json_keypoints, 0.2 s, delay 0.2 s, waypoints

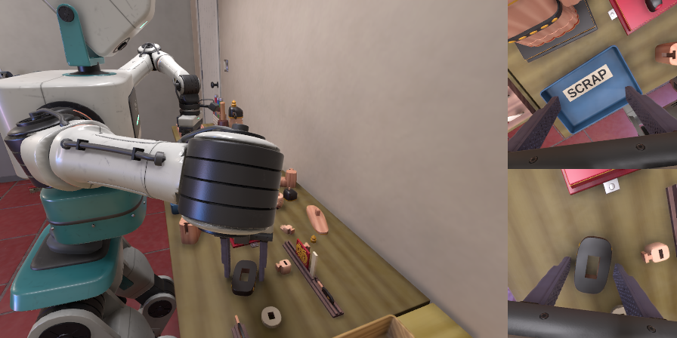R 347 -219 23, 0 -1 -100, 90 -44 0, 72. L 297 218 157, 0 0 -100, -39 -92 0, 110. Base. Camera 199 -684 518, 31 86 -41, 94 -33 1
{"right": {"points": [346.9, -218.6, 143.3, 305.6, -198.9, 23.1, 388.5, -239.6, 23.5]}, "left": {"points": [297.4, 217.5, 276.6, 271.5, 157.8, 156.6, 322.3, 277.5, 156.6]}, "base": [0.0, 0.0, 0.000]}

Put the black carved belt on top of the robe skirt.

{"right": {"points": [346.7, -219.5, 135.3, 305.9, -198.5, 15.2, 388.3, -240.2, 15.4]}, "left": {"points": [297.1, 218.1, 277.0, 271.2, 158.3, 157.1, 321.9, 278.0, 156.9]}, "base": [0.3, 0.1, -0.001]}
